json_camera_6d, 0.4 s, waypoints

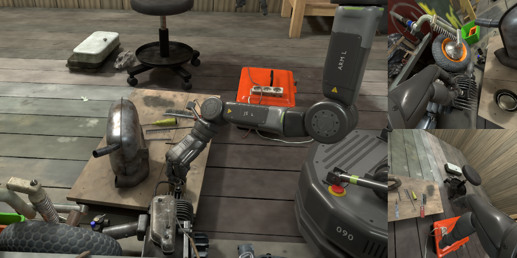R 197 -414 1215, 0 82 58, -65 -44 62, 96, tips 15 -12 123, 21 106 124, 4 106 125, -13 107 122, -28 104 102. L -46 136 1030, -7 85 53, 84 -24 49, 1, tips 16 -37 124, 24 -52 125, 7 -54 125, -10 -43 56, -22 -42 51. Camera 965, 0 -82 -58
{"right": {"position": [0.197, -0.414, 1.215], "rotation": [-0.757, 0.377, -0.534, -0.653, -0.436, 0.619], "gripper": 0.096, "thumb": [0.015, -0.012, 0.123], "index": [0.021, 0.106, 0.124], "middle": [0.004, 0.106, 0.125], "ring": [-0.013, 0.107, 0.122], "little": [-0.028, 0.104, 0.102]}, "left": {"position": [-0.046, 0.136, 1.030], "rotation": [-0.540, -0.473, 0.696, 0.839, -0.239, 0.489], "gripper": 0.001, "thumb": [0.016, -0.037, 0.124], "index": [0.024, -0.052, 0.125], "middle": [0.007, -0.054, 0.125], "ring": [-0.010, -0.043, 0.056], "little": [-0.022, -0.042, 0.051]}}

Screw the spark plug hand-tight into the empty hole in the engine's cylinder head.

{"right": {"position": [0.197, -0.414, 1.215], "rotation": [-0.757, 0.377, -0.534, -0.654, -0.436, 0.618], "gripper": 0.096, "thumb": [0.015, -0.012, 0.123], "index": [0.021, 0.106, 0.124], "middle": [0.004, 0.106, 0.125], "ring": [-0.013, 0.107, 0.122], "little": [-0.028, 0.104, 0.102]}, "left": {"position": [-0.046, 0.137, 1.031], "rotation": [-0.540, -0.473, 0.696, 0.839, -0.239, 0.489], "gripper": 0.000, "thumb": [0.017, -0.049, 0.120], "index": [0.022, -0.046, 0.124], "middle": [0.006, -0.049, 0.122], "ring": [-0.010, -0.044, 0.056], "little": [-0.021, -0.042, 0.051]}}
